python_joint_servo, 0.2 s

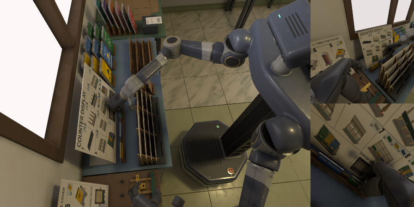R joints 25 77 -85 67 53 -64 45, 655 -119 826, -5 0 -100, 100 3 -5, 0, tips 15 41 124, 17 54 125, 6 44 70, -10 40 62, -20 39 56. L joints 59 68 -43 73 94 -91 -4, 531 308 1002, -13 -55 -83, -93 34 -9, 57, tips 15 -11 124, 24 -82 125, 6 -83 125, -10 -40 66, -22 -39 60. Torso joints 485. Base. Camera 499 375 1750, -4 -49 -87, -99 10 -1
right.servo_j([0.435, 1.349, -1.483, 1.163, 0.923, -1.111, 0.791])
right.gripper.move(0.000)
right.move_thumb(0.015, 0.041, 0.124)
right.move_index(0.017, 0.054, 0.125)
right.move_middle(0.006, 0.044, 0.070)
right.move_ring(-0.010, 0.040, 0.062)
right.move_little(-0.020, 0.039, 0.056)
left.servo_j([1.030, 1.193, -0.743, 1.278, 1.636, -1.597, -0.063])
left.gripper.move(0.057)
left.move_thumb(0.015, -0.011, 0.124)
left.move_index(0.024, -0.082, 0.125)
left.move_middle(0.006, -0.083, 0.125)
left.move_ring(-0.010, -0.040, 0.066)
left.move_little(-0.022, -0.039, 0.060)
torso.move(0.485)
base.move(0.000, 0.000, 0.000)

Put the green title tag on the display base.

right.servo_j([0.434, 1.349, -1.482, 1.162, 0.923, -1.110, 0.790])
right.move_thumb(0.016, 0.050, 0.121)
right.move_index(0.018, 0.043, 0.121)
right.move_little(-0.020, 0.038, 0.056)
left.move_little(-0.021, -0.039, 0.060)
